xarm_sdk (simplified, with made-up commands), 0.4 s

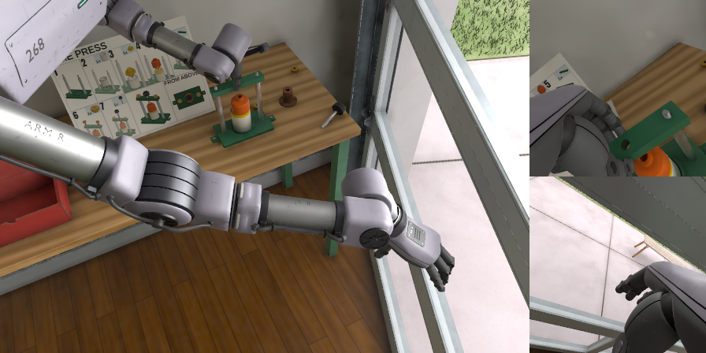R 622 23 184, 0 0 -100, 100 0 0, 96, tips 15 -12 123, 26 105 124, 5 106 125, -16 106 122, -40 102 103. L 113 467 186, 2 2 -100, 64 -77 -1, 25, tips 15 -28 124, 22 -67 125, 5 -67 124, -12 -43 56, -28 -40 51. Base. Camera 518 -442 961, -23 60 -77, 96 27 -7
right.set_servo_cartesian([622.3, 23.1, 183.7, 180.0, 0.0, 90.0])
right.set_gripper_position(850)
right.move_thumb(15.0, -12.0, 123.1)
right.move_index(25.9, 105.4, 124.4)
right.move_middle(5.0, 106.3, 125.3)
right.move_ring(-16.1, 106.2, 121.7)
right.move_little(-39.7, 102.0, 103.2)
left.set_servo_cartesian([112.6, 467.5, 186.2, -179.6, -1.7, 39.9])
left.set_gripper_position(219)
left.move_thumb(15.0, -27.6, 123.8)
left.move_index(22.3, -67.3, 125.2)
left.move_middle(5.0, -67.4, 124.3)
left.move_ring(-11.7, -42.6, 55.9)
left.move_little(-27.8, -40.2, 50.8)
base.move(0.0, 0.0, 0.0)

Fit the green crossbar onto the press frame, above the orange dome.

right.set_servo_cartesian([622.1, 23.3, 183.5, 180.0, 0.0, 90.0])
left.set_servo_cartesian([112.6, 467.5, 180.4, -179.6, -1.7, 39.8])
left.set_gripper_position(240)
left.move_thumb(15.0, -26.6, 123.9)
left.move_index(22.3, -68.4, 125.2)
left.move_middle(5.0, -68.5, 124.3)
left.move_ring(-11.6, -42.6, 55.8)
left.move_little(-27.5, -39.9, 51.0)
base.move(-0.1, 0.0, 0.0)
